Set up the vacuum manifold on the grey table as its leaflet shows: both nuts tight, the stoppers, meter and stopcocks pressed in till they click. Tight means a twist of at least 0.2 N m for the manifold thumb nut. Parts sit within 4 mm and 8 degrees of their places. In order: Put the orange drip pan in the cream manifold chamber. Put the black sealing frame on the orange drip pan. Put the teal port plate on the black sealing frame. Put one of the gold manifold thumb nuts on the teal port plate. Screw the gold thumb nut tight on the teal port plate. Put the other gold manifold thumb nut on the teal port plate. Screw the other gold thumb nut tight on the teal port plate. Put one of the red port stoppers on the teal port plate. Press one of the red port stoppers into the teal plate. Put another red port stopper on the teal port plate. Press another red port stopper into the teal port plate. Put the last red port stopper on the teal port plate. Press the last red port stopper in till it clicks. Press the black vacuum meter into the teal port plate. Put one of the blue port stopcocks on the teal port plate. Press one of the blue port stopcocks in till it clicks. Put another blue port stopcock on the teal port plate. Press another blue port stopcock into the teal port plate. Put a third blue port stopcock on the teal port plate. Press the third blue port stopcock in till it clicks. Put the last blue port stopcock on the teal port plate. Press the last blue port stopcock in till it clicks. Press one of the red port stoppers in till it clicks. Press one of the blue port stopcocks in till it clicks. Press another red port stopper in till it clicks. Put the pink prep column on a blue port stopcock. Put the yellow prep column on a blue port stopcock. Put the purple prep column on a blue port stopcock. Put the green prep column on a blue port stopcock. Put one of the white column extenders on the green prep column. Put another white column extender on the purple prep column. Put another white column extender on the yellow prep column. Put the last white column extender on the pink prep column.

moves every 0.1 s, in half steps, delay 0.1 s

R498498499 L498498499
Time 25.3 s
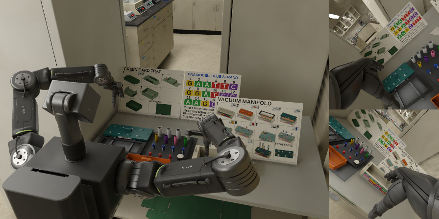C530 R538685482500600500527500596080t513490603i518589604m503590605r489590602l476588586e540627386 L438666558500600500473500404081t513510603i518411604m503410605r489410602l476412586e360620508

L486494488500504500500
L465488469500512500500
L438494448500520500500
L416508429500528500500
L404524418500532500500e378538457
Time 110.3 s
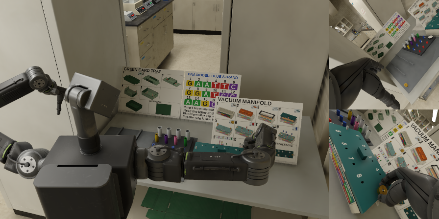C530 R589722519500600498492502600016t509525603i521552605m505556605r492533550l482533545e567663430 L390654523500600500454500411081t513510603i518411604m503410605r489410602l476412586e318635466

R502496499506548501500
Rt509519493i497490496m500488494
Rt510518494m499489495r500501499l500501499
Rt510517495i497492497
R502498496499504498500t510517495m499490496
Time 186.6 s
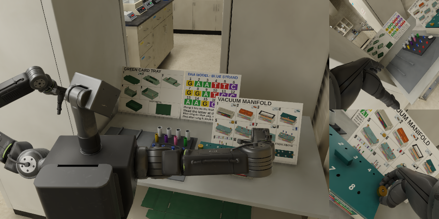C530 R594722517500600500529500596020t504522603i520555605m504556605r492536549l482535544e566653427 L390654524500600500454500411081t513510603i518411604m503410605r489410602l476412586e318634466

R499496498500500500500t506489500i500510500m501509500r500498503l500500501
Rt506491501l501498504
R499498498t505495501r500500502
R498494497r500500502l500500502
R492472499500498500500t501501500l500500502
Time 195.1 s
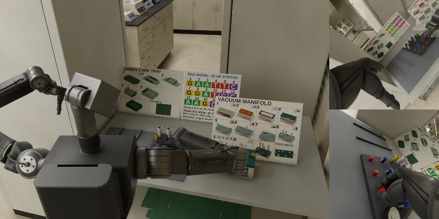C530 R498738539500600500459500591005t513529604i520546605m505547605r492534551l484531549e559684464 L390654523500600500454500411081t513510603i518411604m503410605r489410602l476412586e318634466

R503442498
R512426496
R532414494
R557408490
R581418485
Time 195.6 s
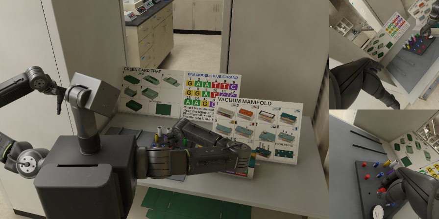C530 R500726539500600500459500591005t513529604i520546605m505547605r492534551l484531549e561679462 L390654524500600500454500411081t513510603i518411604m503410605r489410602l476412586e318634466

R599432482500502500500
R609448477
R615460475
R618472471500502500500
R619480470
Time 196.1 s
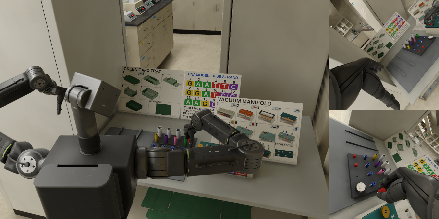C530 R524711534500600500460500592005t513529604i520546605m505547605r492534551l484531549e567667448 L390654523500600500454500411081t513510603i518411604m503410605r489410602l476412586e318634466

R618486465
R619490463499502498500
R618492458
R616496455499504498500
R615500451e495482456
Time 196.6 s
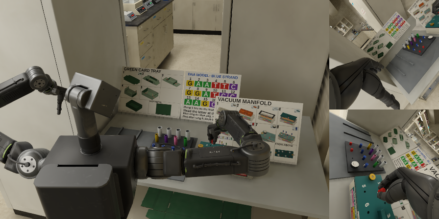C530 R551708527500600500461500592005t513529604i520546605m505547605r492534551l484531549e567657433 L390654523500600500454500411081t513510603i518411604m503410605r489410602l476412586e318634466

R614502449502502499500
R613508447502502499500
R605518448
R583534454
R555544467
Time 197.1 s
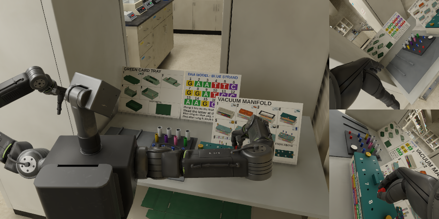C530 R576711515499600501463499593005t513529604i520546605m505547605r492534551l484531549e566653425 L390654523500600500454500411081t513510603i518411604m503410605r489410602l476412586e318634466

R529534482
hold
R500504497
hold
hold
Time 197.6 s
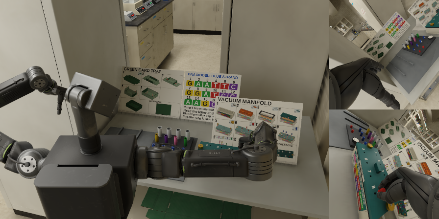C530 R582717512500600500463500593005t513529604i520546605m505547605r492534551l484531549e566654425 L390654523500600500454500411081t513510603i518411604m503410605r489410602l476412586e318634466

hold
hold
R496496498
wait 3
R497508500499500498500
R497518500500500497500
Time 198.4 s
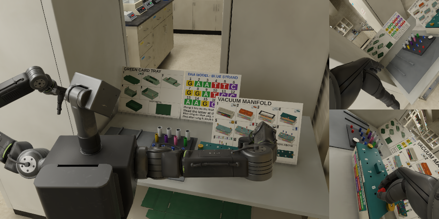C530 R581716512500600500463500593005t513529604i520546605m505547605r492534551l484531549e566654425 L390654523500600500454500411081t513510603i518411604m503410605r489410602l476412586e318634466

R497518500
R497514500
R498508497
R498508497
R499506498
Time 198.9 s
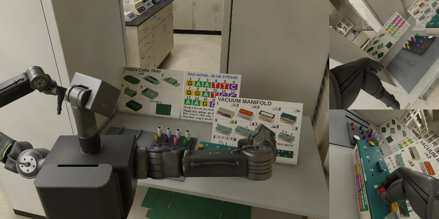C530 R581720513501600500463500593005t513529604i520546605m505547605r492534551l484531549e566654425 L390654523500600500454500411081t513510603i518411604m503410605r489410602l476412586e318634466

R499506498
hold
hold
hold
R499502498t500509497i499495498m500496498l500499501
Rt500503499i500498499m500498499l500499500
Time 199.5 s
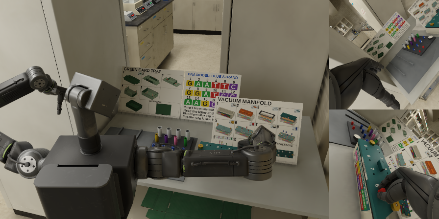C530 R581721512501600500463500593005t513529604i520545605m505547605r492534551l484531549e566655426 L390654523500600500454500411081t513510603i518411604m503410605r489410602l476412586e318634466

R499502498t500499500i500501500m500501500l500501500
Rt500499500i500502500l500501500
Rt500499500i500502500m500502500
R497496500t500498500i500503500m500503500
R498478501t500495500i500507500m500507500r500500501
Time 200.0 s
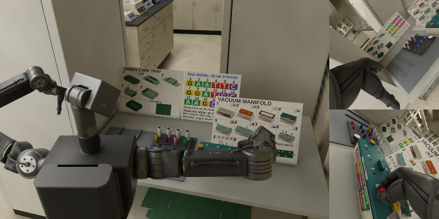C530 R581722512501600500463500593009t513526605i520547605m505548605r492534550l483531549e566655426 L390654523500600500454500411081t513510603i518411604m503410605r489410602l476412586e318634466

R495458504504500502500t500492500i500511500m500510500r500500502l500501501
R494454512515502507500t500494500r500500504l500501500
R490468520523502511500t500498500m500504500l500501500
R491484519521500509500r500499502l500501500
R494498512513500508500r500500501
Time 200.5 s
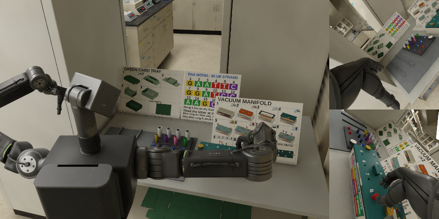C530 R580715515498600507464493593026t512519605i520558605m505559605r492534554l483532549e566654424 L390654523500600500454500411081t513510603i518411604m503410605r489410602l476412586e318634466

R498506504r500500501
R498512501l500500501
R499516498
R499520496
R499520496
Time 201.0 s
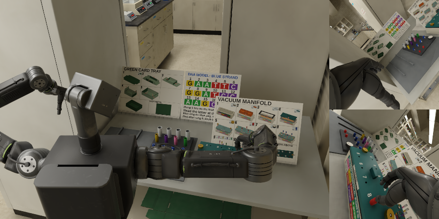C530 R580717517494599513464486592026t513520605i520559605m505559605r492534555l482532550e566655425 L390654523500600500454500411081t513510603i518411604m503410605r489410602l476412586e318634466

R500524497
R498524501t500496501
hold
R499522506t500493502
R504522505
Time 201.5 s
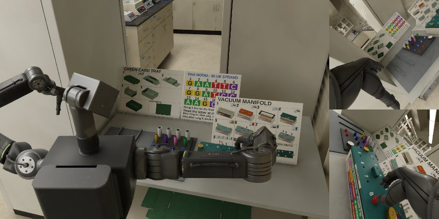C530 R579717516495599513464486592022t512524603i520559605m505559605r492534555l482532550e566656425 L389654523500600500454500411081t513510603i518411604m503410605r489410602l476412586e318634466

R501522502t501492502
R500522497t501491502
R502522499t500490502
R506522501t501489502
R502520503t501488503
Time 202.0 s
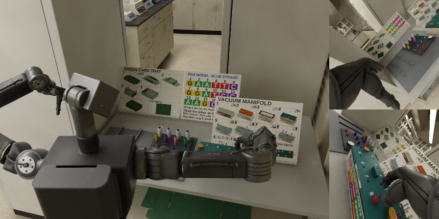C530 R579717516495599513464487592022t512524603i520559605m505559605r492534555l482532550e566656425 L389654523500600500454500411081t513510603i518411604m503410605r489410602l476412586e318634466

Rt501487503
Rt500486503
hold
Rt501486502
Rt501485502
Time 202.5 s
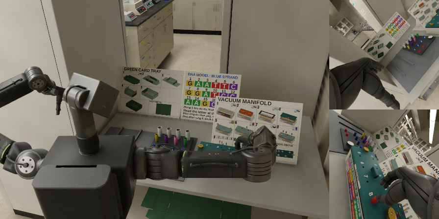C530 R579717516495599513464487592023t513523604i520559605m505559605r492534555l482532550e566656425 L389654523500600500454500411081t513510603i518411604m503410605r489410602l476412586e318634466

hold
Rt501483501i500501500m500502500
Rt501482501
Rt501482501m500501500
R503518500t501482501
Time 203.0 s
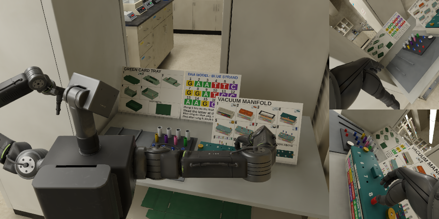C530 R579717516495599513464487592026t513521604i520560605m505560605r492534555l482532550e566656425 L389654523500600500454500411081t513510603i518411604m503410605r489410602l476412586e318634466

R502510499t501482501
R502504499t501482501
R497494500t501483501
R480482507502496499500
R457470516502492499500t501492500
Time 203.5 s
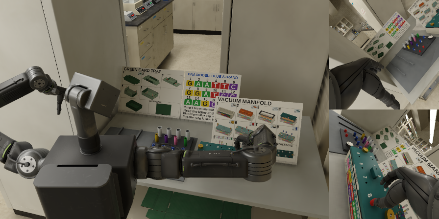C530 R579717517495599512464487592039t513508605i520560605m505560605r492534555l482532550e566655425 L390654524500600500454500411081t513510603i518411604m503410605r489410602l476412586e318634466

R424468531499486498500t500509500
R398478540498482497500t499514499
R382488545496478495500t499512499
R377494545496478495500t499507499
R376496541496478498500t500503500
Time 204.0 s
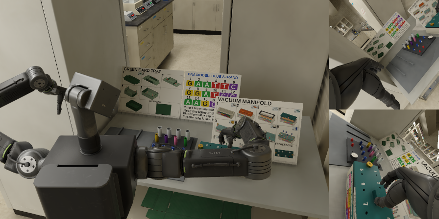C530 R560712525496599510452489587031t513516605i520560605m505560605r492534555l482532550e567656428 L390654524500600500454500411081t513510603i518411604m503410605r489410602l476412586e318634466

R377498538496478498500
R376500537496478498500
R374502535498478497500
R375502532498478497500
R375504529496478498500
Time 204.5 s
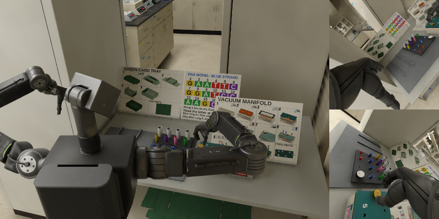C530 R535712533498600506439493579029t513519605i520560605m505560605r492534555l482532550e567662441 L390654523500600500454500411081t513510603i518411604m503410605r489410602l476412586e318634466

R374506528496478498500
R373510526496480498500e476542589
R373516523496480498500e470536591
R375524519496480498500
R380536516497480500500
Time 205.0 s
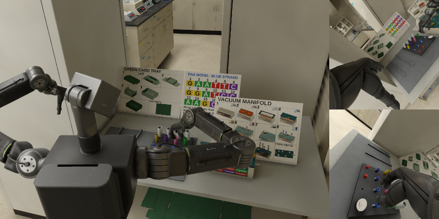C530 R504714540499600502426498567029t513519605i520560605m505560605r492534555l482532550e563672460 L390654523500600500454500411081t513510603i518411604m503410605r489410602l476412586e318634466

R391550513497482500500
R420568509497486500500
R451574504
R479556498
hold
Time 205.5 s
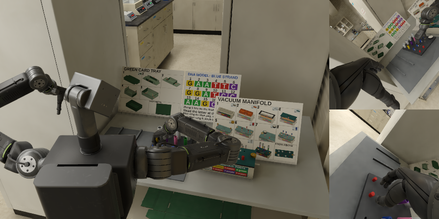C530 R486726543500600499419501559029t513519605i520560605m505560605r492534555l482532550e555681475 L390654524500600500454500411081t513510603i518411604m503410605r489410602l476412586e318634466

hold
hold
hold
R500500500
hold
R502510499t500505500i500495500m500495500
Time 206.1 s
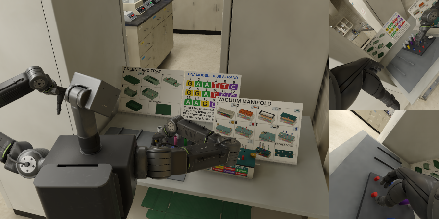C530 R485730543500600500419500559029t513519605i520560605m505560605r492534555l482532550e554683475 L390654523500600500454500411081t513510603i518411604m503410605r489410602l476412586e318634466

R502532499
R502546499t500505500i500494500m500495500
R500546497t500505500i500494500m500495500
R500534497t500504500i500494500m500495500
R500518497502498499500t500505500i500494500m500495500
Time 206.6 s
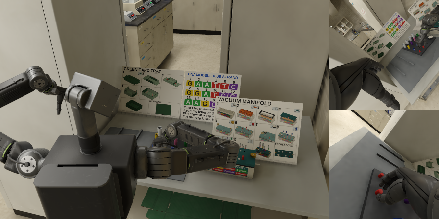C530 R485737543500600500419500559015t513525605i520552606m505553605r492534555l482532550e553685475 L390654524500600500454500411081t513510603i518411604m503410605r489410602l476412586e318634466

Rt500505500i500494500m500495500
Ri500494500m500495500
Rt500500499i499499500m500495500
Rt500502499i499498499m500498500
Rt501508497i499495498m500498498l500500499
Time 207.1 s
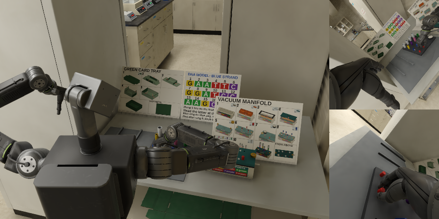C530 R485739543500600500418500558007t513527605i521547606m505547606r492534555l482532550e553686475 L390654523500600500454500411081t513510603i518411604m503410605r489410602l476412586e318634466

Rt501514497i499493498m500497498r500500498l500500498
Rt501512497i499494498l501500498
Rr500500497l501500498
Ri498494498l501500498
Rm499496498r500500498l500500498
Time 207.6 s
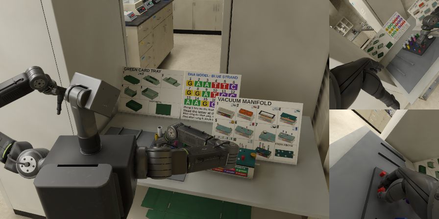C530 R485739543500600500418500558005t512529605i521546606m506547605r492534553l483532548e553686475 L390654523500600500454500411081t513510603i518411604m503410605r489410602l476412586e318634466

hold
Rt501511497r499500498l500500498
R502500499r499500498
Ri498493498m500496498r500500498l500501498
Rt502512496i498493497r500501498
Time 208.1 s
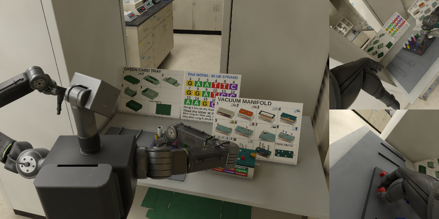C530 R485739543500600500418500558005t512529605i520547606m505547605r491534550l482533545e553686475 L390654523500600500454500411081t513510603i518411604m503410605r489410602l476412586e318634466

Ri498492497m500495498
Rt502513495m500495497r500501498l500501499
hold
Rt501513496r500501499l501500502
Ri499494498
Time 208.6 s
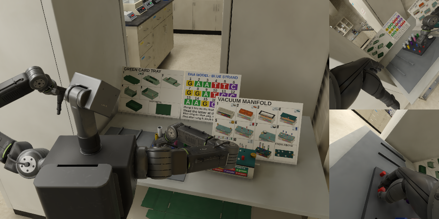C530 R485739543500600500418500558005t513529604i520547606m505547605r492535548l482534543e553686475 L390654523500600500454500411081t513510603i518411604m503410605r489410602l476412586e318634466

Rm500495498
hold
Rl501499501
hold
hold
hold
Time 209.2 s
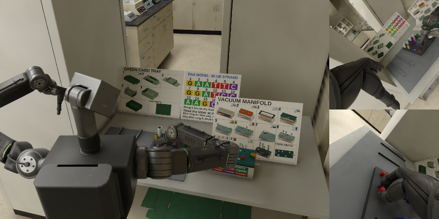C530 R485739543500600500418500558004t512530605i521547606m505547605r492536548l483533546e553686475 L390654523500600500454500411081t513510603i518411604m503410605r489410602l476412586e318634466

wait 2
R499484498
R502466499
R506444498501502502500
R519430496500504500500
R544422492500512500500
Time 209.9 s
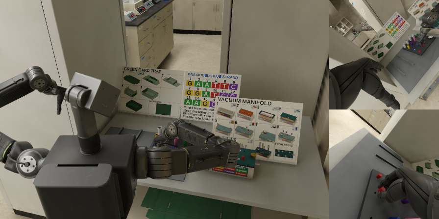C530 R485734543500600500419500558004t512530605i521547606m505547605r492536548l483533546e554684475 L390654524500600500454500411081t513510603i518411604m503410605r489410602l476412586e318634466

R572422490500518500500
R594430486500522500500
R607440484498524501500
R614450483500528500500
R618458485500528500500
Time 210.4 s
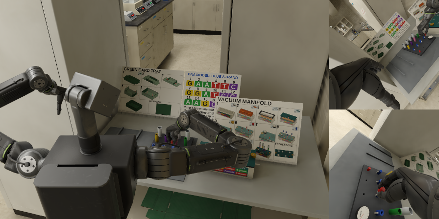C530 R504717541500600501429499570004t512530605i521547606m505547605r492536548l483533546e561675464 L390654523500600500454500411081t513510603i518411604m503410605r489410602l476412586e318634466

R620466484500528500500
R621470483500528500500
R621474483499530498500
R621476483499530498500
R621478483499530498500
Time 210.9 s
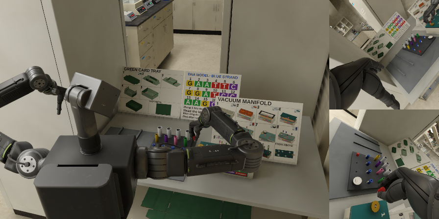C530 R529710538499600501444499583004t512530605i521547606m505547605r492536548l483533546e567666448 L390654523500600500454500411081t513510603i518411604m503410605r489410602l476412586e318634466

R623482482500530500500
R624488483500530500500
R624494483500530500500
R621508483500530497500
R613524484500528497500
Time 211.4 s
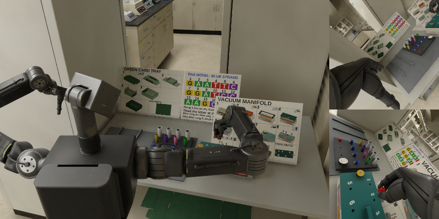C530 R559707534499600500467499594004t512530605i521547606m505547605r492536548l483533546e568660439 L390654523500600500454500411081t513510603i518411604m503410605r489410602l476412586e318634466

R585546487500522497500
R551560492
R522546496499506498500
R506524498
hold
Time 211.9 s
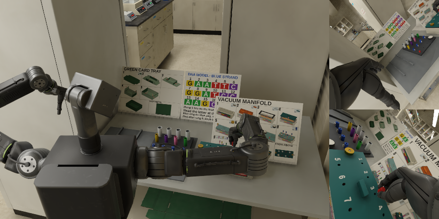C530 R574717532499600500479500598004t512530605i521547606m505547605r492536548l483533546e568660438 L390654523500600500454500411081t513510603i518411604m503410605r489410602l476412586e318634466

R498500497502500499500
hold
hold
R498504497501500502500
R498508497
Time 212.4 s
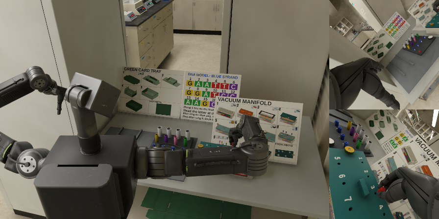C530 R574717532500600501479499598004t512530605i521547606m505547605r492536548l483533546e568660438 L390654523500600500454500411081t513510603i518411604m503410605r489410602l476412586e318634466

R499510496502500503500
R498510497501500502500
R498508497
R498506497
R499506498
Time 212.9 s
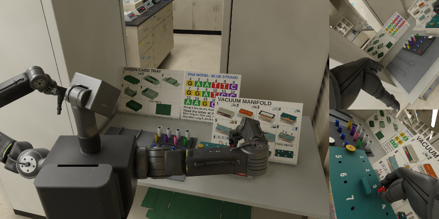C530 R574720532498600501479498598004t512530605i521547606m505547605r492536548l483533546e568660437 L390654523500600500454500411081t513510603i518411604m503410605r489410602l476412586e318634466

R499506498
hold
hold
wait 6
Rt501506498i499497499m500497499l500500501
R499500498t501500500i500499500m500499500l500500501
